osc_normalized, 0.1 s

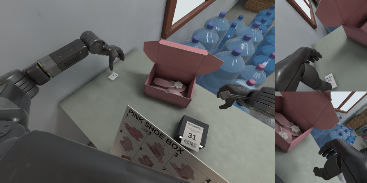R 441 -249 162, 4 1 -100, 100 9 4, 41, tips 15 19 124, 21 74 125, 4 75 125, -13 75 122, -27 77 109. L 545 293 141, 1 0 -100, -96 28 -1, 80, tips 15 1 125, 21 -95 126, 4 -94 125, -12 -95 122, -27 -92 108. Base. Head 17 56. Camera 61 21 668, 53 16 -83, 29 -96 0

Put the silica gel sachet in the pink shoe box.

[0.000, 0.000, 0.000, 0.000, 0.000, 0.000, 0.16, 0.000, 0.000, 0.000, 0.000, 0.000, 0.000, 0.000, 0.000, 0.000, 0.000, 0.000, 0.000, 0.000, 0.000, 0.000, -0.001, 0.081, -0.063, -0.003, -0.001, -0.016, -0.68, 0.000, 0.000, 0.000, 0.000, 0.000, 0.000, 0.000, 0.000, 0.000, 0.000, 0.000, 0.000, 0.000, 0.000, 0.000, 0.000, 0.000, 0.000, 0.000, 0.000]
